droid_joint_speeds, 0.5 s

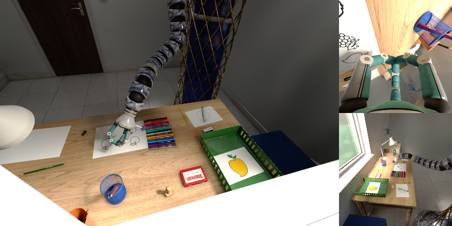R joints -51 10 29 16 25 -21 18, 959 -20 90, 73 -1 -69, 67 21 71, 0, tips 0 -7 133, 6 4 134, -7 4 134. Torso joints 548. Camera 1209 387 686, -65 -35 -68, -50 86 4

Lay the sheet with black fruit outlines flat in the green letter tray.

[0.12, 0.04, -0.03, 0.02, 0.17, -0.22, 0.18, 1.00, 0.000, 0.000, 0.000, 0.000, 0.000, 0.000, 0.000, 0.000, 0.000, 0.000]
